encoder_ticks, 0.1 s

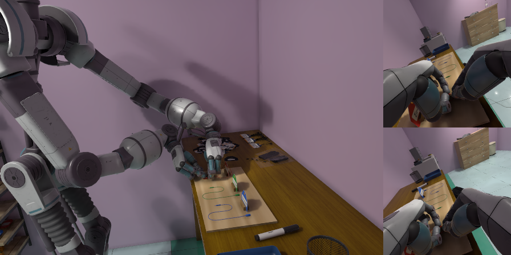R joints 26 -3 -58 80 -40 -111 173, 565 61 25, 77 -14 -62, -27 -96 -11, 0, tips 21 52 152, 26 63 155, 9 56 79. L joints 44 36 -60 81 95 -49 -56, 606 58 9, -9 -23 -97, -26 94 -20, 0, tips 22 -49 133, 30 -65 137, 9 -56 77. Torso joints 564. Base. Camera 622 -949 535, -8 96 -28, 99 6 -8
2341,2019,1384,2963,1594,781,4013,0,21,52,152,26,63,155,9,56,79,2553,2454,1368,2972,3131,1487,1415,0,22,-49,133,30,-65,137,9,-56,77,564,0,0,2048

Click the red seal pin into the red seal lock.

2344,2017,1385,2951,1599,786,4013,0,26,86,135,33,24,133,9,55,79,2555,2452,1369,2971,3130,1487,1416,0,26,-59,128,30,-53,129,9,-56,78,563,0,0,2048
